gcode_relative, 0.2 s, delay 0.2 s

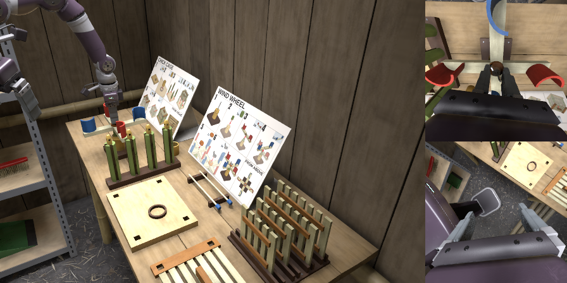R 334 -117 447, 2 32 -95, 93 -36 -10, 94. L 422 399 159, 0 1 -100, -27 96 1, 27. Base. Camera 704 -807 747, 8 86 -51, 100 -9 -1

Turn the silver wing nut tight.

T2 G91 G1 X0.9 Y0.2 Z0.1 A0.1 B0.0 C-0.5 S17.0
